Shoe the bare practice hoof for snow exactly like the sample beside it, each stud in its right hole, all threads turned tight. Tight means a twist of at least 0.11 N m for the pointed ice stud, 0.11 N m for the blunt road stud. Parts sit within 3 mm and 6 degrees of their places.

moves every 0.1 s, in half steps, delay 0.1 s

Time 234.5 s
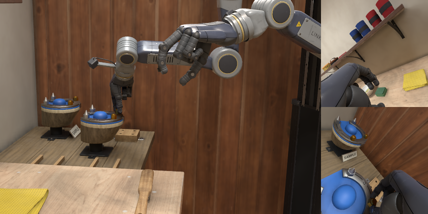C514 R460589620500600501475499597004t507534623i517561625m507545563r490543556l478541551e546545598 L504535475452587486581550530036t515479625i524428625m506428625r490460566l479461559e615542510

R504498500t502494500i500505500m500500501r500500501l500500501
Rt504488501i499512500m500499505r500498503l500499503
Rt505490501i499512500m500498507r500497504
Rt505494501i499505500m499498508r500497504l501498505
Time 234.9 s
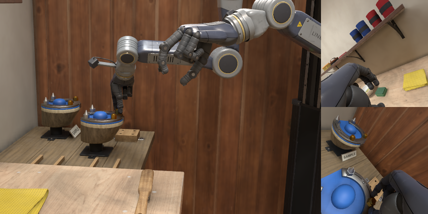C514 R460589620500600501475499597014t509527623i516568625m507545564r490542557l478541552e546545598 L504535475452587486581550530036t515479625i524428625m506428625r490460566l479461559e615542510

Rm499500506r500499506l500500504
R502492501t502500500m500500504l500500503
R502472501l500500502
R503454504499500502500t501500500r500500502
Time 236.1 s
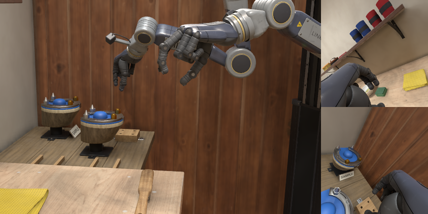C514 R461569629482598507455485588022t515521624i515573625m507543574r490540566l479539559e558545600 L504535475452587486581550530036t515479625i524428625m506428625r490460566l479461559e614542510

R507460530509476518500
R506466528508480515500
R505474521507486513500
R504484513504492509500
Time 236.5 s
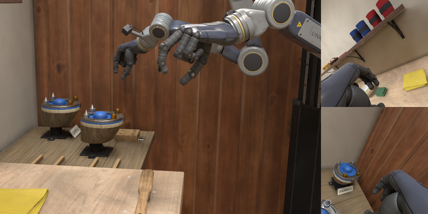C514 R461560636468594509443473578022t515521624i515573625m507543574r490540566l479539560e568543600 L504535475452587486581550530036t515479625i524428625m506428625r490460566l479461559e614542510

R503492506
hold
R502500501500500500500
hold
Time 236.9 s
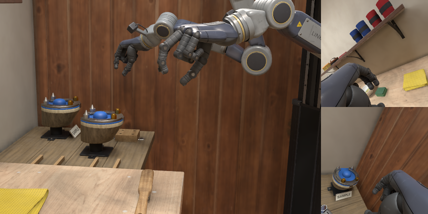C514 R461558637464593510442469575022t515521624i515573625m507543574r490540566l479539560e570542600 L504535475452587486581550530036t515479625i524428625m506428625r490460566l479461559e614542510

hold
hold
hold
hold
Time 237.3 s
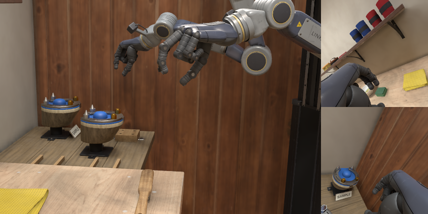C514 R461558638464593510442469575022t515521624i515573625m507543574r490540566l479539560e570542600 L504535475452587486581550530036t515479625i524428625m506428625r490460566l479461559e614542510

hold
hold
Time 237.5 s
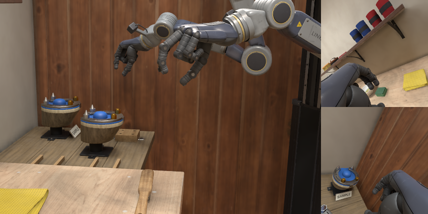C514 R461558638464593510442469575022t515521624i515573625m507543574r490540566l479539560e570542600 L504535475452587486581550530036t515479625i524428625m506428625r490460566l479461559e614542510

R504498502
hold
hold
R503500499
done
